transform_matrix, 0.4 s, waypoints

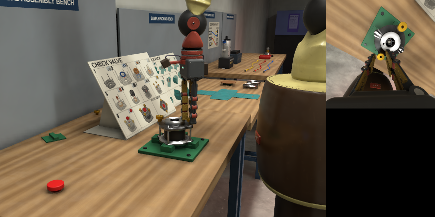R 415 24 115, 0 0 -100, 29 -96 0, 34. Base. Camera 424 966 390, 8 -96 -26, -100 -8 0
matrix: 0.958 0.287 -0.002 0.415 0.287 -0.958 -0.004 0.024 -0.003 0.003 -1.000 0.115; gripper: 0.034
base: 0.000 0.000 0.000

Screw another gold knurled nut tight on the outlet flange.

matrix: 0.829 0.560 0.005 0.415 0.560 -0.829 -0.004 0.024 0.002 0.006 -1.000 0.118
base: 0.001 0.000 0.000
